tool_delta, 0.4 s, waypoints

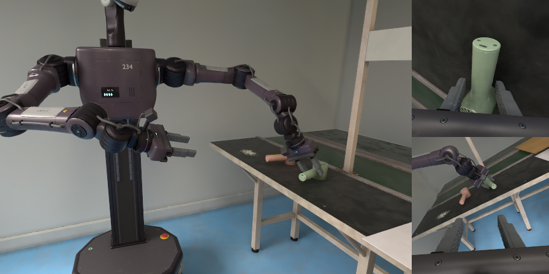R -49 225 774, 85 25 46, 34 41 -85, 53. L 402 377 961, 53 84 -10, -56 44 71, 46. Camera 406, 0 25 97, 100 -1 0

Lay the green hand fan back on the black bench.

R500500500 L500500468503499500500
